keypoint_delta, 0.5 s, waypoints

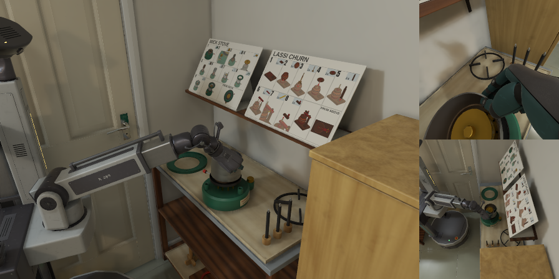R 92 640 1092, 21 73 65, 79 27 -55, 0, tips 18 41 121, 23 54 121, 7 52 121, -8 28 64, -18 31 56. Base. Camera 845, -1 43 90, 100 3 0

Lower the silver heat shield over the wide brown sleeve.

R505507494495496504495497505t505530481i499492497m497486492r500500499l501500500 B500500500
